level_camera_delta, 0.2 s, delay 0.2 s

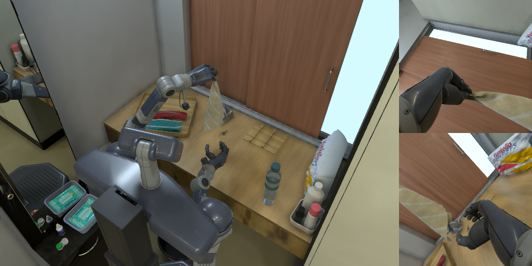R 54 1249 1133, -21 8 97, 98 1 21, 49, tips 15 15 124, 21 79 125, 4 79 125, -13 80 121, -27 81 109. L 49 954 1264, 48 53 70, -80 58 10, 0, tips 10 -46 123, 22 -46 124, 3 -53 128, -13 -47 122, -27 -49 110. Base. Camera 2235, -1 72 70, 100 1 0

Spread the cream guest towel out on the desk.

R499507501500501500499t500500500i500500500m500500500r500500500l500500500 L498495500482495479500t508477489i497512495m502512494r500500500l500500500 B500500500
